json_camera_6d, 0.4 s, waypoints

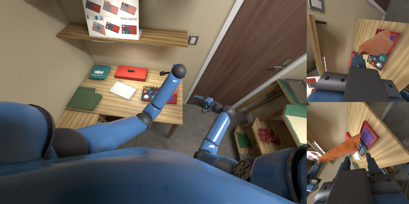R 329 -17 793, -52 -34 78, 30 78 54, 50. L 153 -211 737, 10 -24 96, -9 96 25, 2. Base. Camera 936, 0 -51 -86
{"right": {"position": [0.329, -0.017, 0.793], "rotation": [0.798, -0.520, 0.305, 0.303, 0.783, 0.543], "gripper": 0.050}, "left": {"position": [0.153, -0.211, 0.737], "rotation": [0.990, 0.117, -0.074, -0.095, 0.962, 0.254], "gripper": 0.002}, "base": [0.000, 0.000, 0.000]}

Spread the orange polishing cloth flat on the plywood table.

{"right": {"position": [0.325, -0.014, 0.793], "rotation": [0.787, -0.544, 0.293, 0.340, 0.777, 0.529], "gripper": 0.050}, "left": {"position": [0.153, -0.209, 0.736], "rotation": [0.993, 0.102, -0.065, -0.083, 0.964, 0.253], "gripper": 0.000}, "base": [0.000, 0.000, 0.000]}
